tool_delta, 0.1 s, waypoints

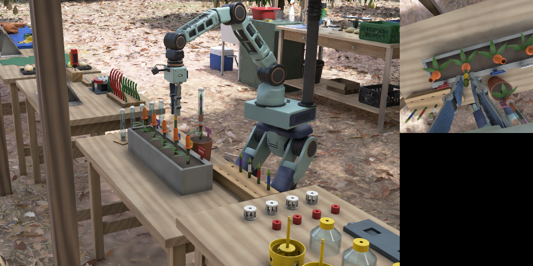R -95 554 1994, 0 100 0, -47 0 88, 18. Camera 1550, 0 31 95, 100 -1 0

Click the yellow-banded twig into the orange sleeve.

R500500499499500499491
